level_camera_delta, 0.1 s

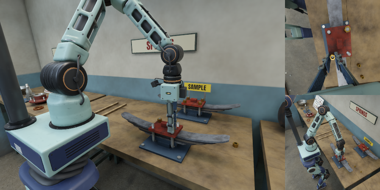R 101 303 545, -1 100 1, 45 0 89, 18. Base. Camera 431, -2 29 96, 100 6 0

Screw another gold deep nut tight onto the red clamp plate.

R503502499499555499482 B500500500
